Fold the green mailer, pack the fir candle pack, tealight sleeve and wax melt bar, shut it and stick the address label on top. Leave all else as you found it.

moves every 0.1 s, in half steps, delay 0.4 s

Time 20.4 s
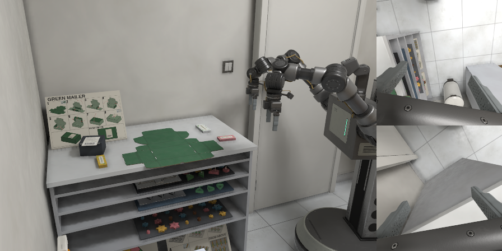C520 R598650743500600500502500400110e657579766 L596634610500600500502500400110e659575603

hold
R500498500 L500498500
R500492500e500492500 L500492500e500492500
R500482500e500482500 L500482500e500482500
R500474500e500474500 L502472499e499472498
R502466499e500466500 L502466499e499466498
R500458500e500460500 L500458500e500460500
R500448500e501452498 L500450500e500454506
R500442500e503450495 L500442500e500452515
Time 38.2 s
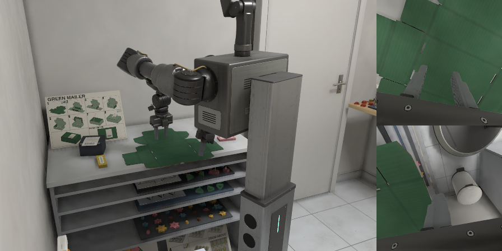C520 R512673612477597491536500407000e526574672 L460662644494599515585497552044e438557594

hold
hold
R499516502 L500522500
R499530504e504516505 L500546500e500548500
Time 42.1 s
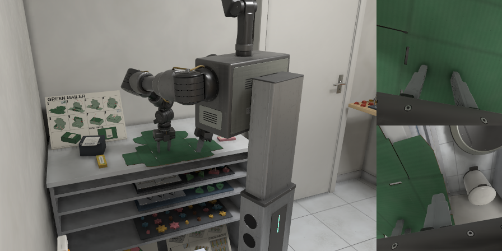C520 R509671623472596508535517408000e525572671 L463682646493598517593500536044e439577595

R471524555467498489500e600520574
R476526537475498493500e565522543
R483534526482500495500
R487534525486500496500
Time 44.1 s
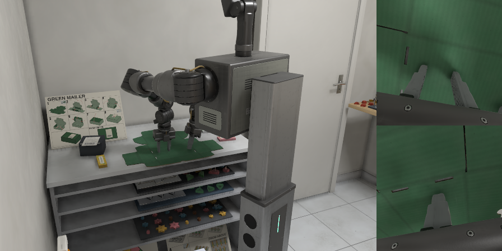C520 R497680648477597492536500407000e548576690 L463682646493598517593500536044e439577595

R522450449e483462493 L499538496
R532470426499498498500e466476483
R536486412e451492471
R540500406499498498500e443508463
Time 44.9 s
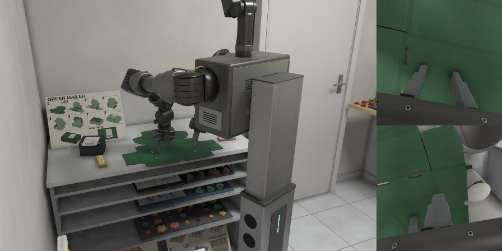C520 R504668632477597492536501407000e543568687 L463682646493598517593500536044e439577595

R502564493e505562494
R495554512e519550507
R496538514e517532507
R489518520e516510512
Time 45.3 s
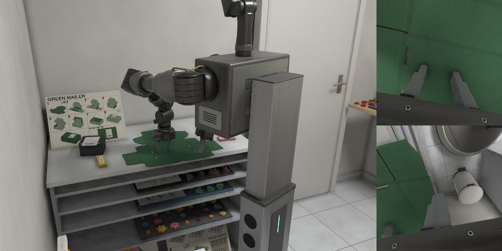C520 R511671617477597492537501407000e532574678 L463682646493598518593500536044e439577595

R485504527500498500500e517496516
R485482527e512474519
R487462527e503456510
R485452532512502505500
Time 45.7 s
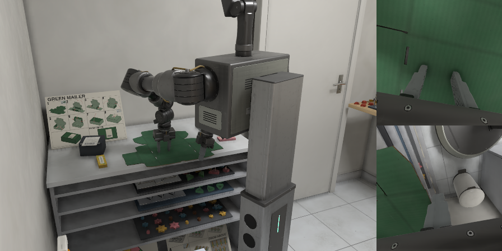C520 R512681616477597491537500407000e533584678 L463682646493598517593500536044e439577595

R482456537526502511500
R477464549543500516500
R471470563548500519500
R463484578534500515500
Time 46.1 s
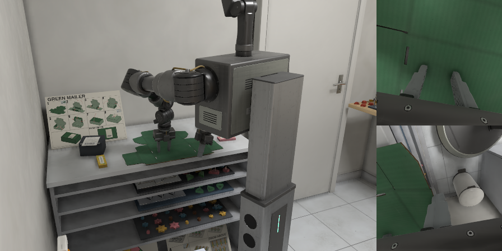C520 R511677619478597491538500407000e535580680 L463682646493598518593500536044e439577595

R456500591512502505500e539486547
R459516592485502492500e602496603 L501540496
R461522585471500486500
R468526566469500488500
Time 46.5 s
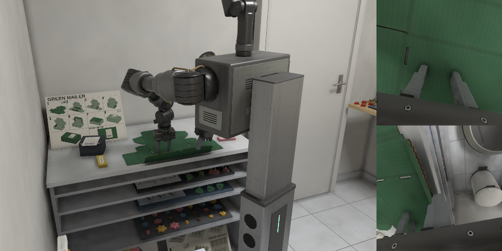C520 R507669627468594515537527411000e523570670 L463682646493598518593500537044e439577595

R475526549477500492500
R479530536484500494500
R482532531488500495500
R482538531491500497500
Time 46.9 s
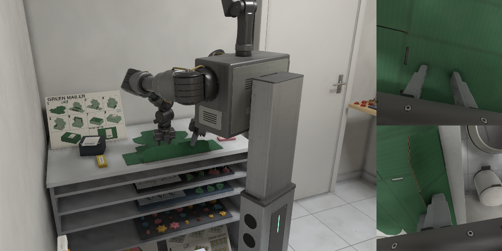C520 R501671641473596505537516408000e537568683 L463682646493598518593500537044e439577595

R481544535493502498500
R483540532496502499500
hold
hold
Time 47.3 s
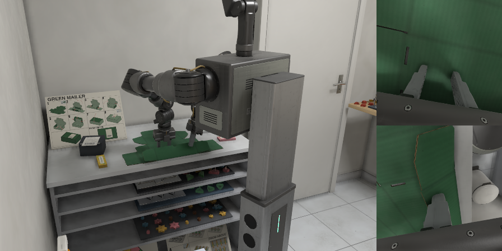C520 R499674645476597494538504408000e547571689 L463682646493598518593500537044e439577595

hold
hold
hold
R492494509
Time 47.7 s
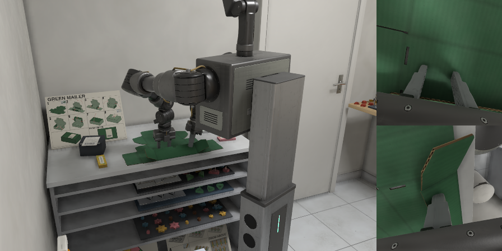C520 R499676646478597489538498408000e549573690 L463682646492598519593500537044e439577595

R498468494
R508442477e489446499
R516426464502500501534
R523432458
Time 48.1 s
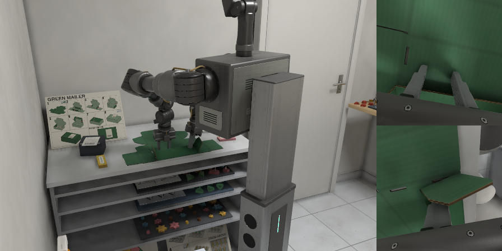C520 R498678647478597489538498407000e549575690 L463682646493598518593500537044e439577595

R519448461
R509474476
R502492491
R496502501
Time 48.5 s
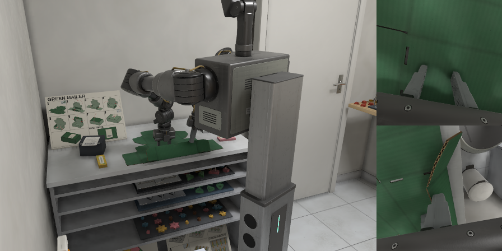C520 R501666641477597491537500407005e547566690 L463682646493598518593500537044e439577595

hold
hold
hold
hold
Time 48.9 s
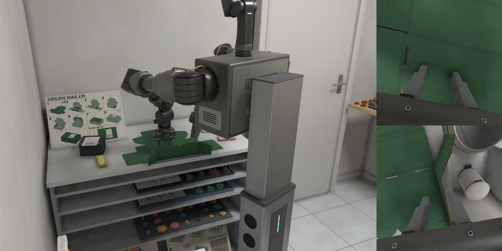C520 R503661636477597492537501407034e545561688 L463682646493598518593500537044e439577595

R499520498 L501520496
R502538491 L501500496
R502552491 L501480496
R503548495 L499464498
R503532497500500500500 L499466498
hold
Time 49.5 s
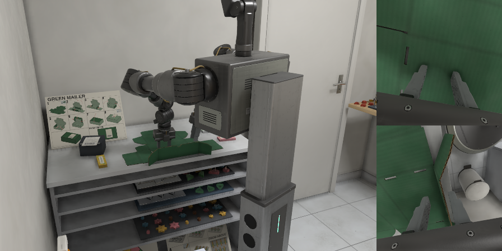C520 R504663636477597491537500407034e545562688 L463682646493598517593500536044e439577595

L502498499
R499502502500500500466
hold
hold
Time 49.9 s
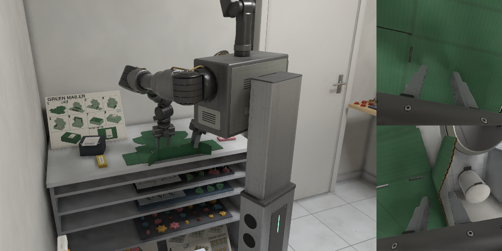C520 R504670635478597491538500407034e544570688 L463677645494598517593500536044e437573594

hold
hold
hold
R500502500500498500500
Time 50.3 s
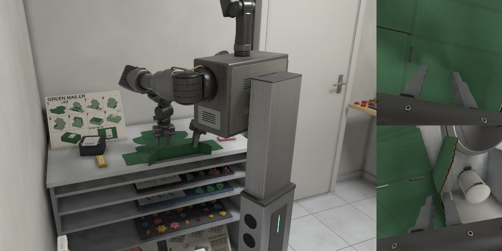C520 R504671635478597491538500407010e544570688 L463677646494598516593500536044e437572594

R501500504500494500500 L501502496507494504500
R504498507500488500500 L502502493517488507500
R506498513500484500500 L503502489527482513500
R506498513500482500500e516492510 L501502489531478513500
R506500513500482500500e514490510 L503504489529478514500
